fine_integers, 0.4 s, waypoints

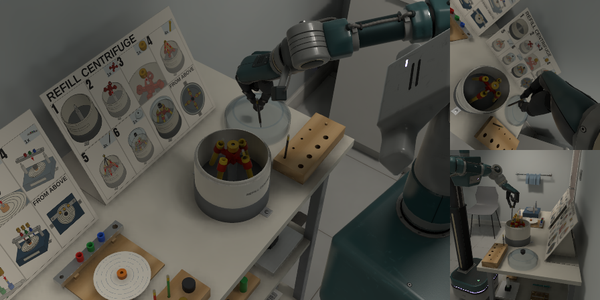R 543 -208 272, 8 -21 -98, 92 39 -1, 0, tips 15 36 125, 17 53 126, 7 44 70, -10 40 63, -22 39 57. Base. Camera -114 509 1169, 49 -47 -74, -68 -73 1
54285,-20772,27218,16271,24691,-1965,0,1466,3601,12462,1650,5325,12613,667,4396,7045,-963,4035,6264,-2157,3902,5729,0,0,0

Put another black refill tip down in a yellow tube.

55031,-15150,26918,18208,22164,-2626,0,1590,3958,12366,1685,5089,12563,665,4397,7035,-969,4040,6241,-2136,3904,5779,-1,-1,-4
